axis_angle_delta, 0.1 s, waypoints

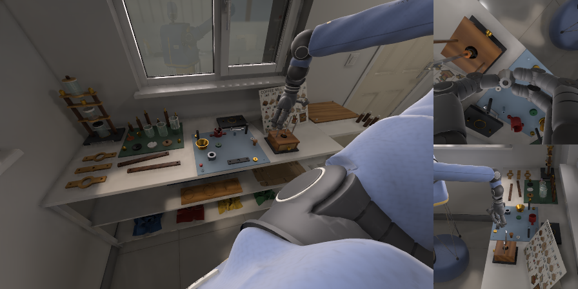R 388 -728 201, -1 1 -100, -17 99 1, 22, tips 0 -23 158, 15 21 160, -15 21 160. Base. Camera 116 -63 629, 57 -48 -66, -65 -76 0

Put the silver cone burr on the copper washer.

position: -0.1 -1.1 0.5; rotation: -0.08 -0.04 1.00 5.1; gripper: 0.7; thumb: 0.0 0.3 -0.2; index: 0.0 -0.4 -0.2; middle: 0.0 -0.5 -0.3
base: 0.0 0.0 0.0
